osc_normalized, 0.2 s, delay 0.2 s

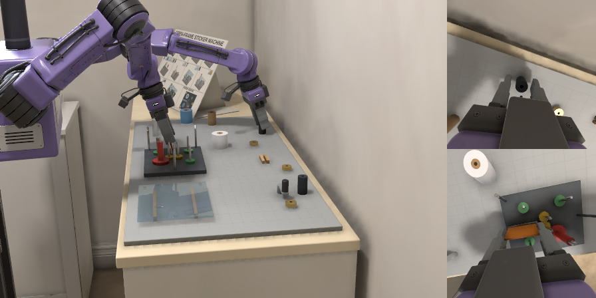R 423 22 75, 30 -8 -95, -12 -99 4, 67. L 738 166 48, 31 2 -95, 5 -100 0, 43. Base. Camera 230 -1585 574, 20 93 -32, 98 -22 -2

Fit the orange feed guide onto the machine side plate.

[0.028, -0.012, -0.007, 0.037, 0.131, -0.008, -0.23, 0.000, 0.000, 0.000, 0.000, 0.000, 0.000, 0.09, 0.000, 0.000, 0.000]
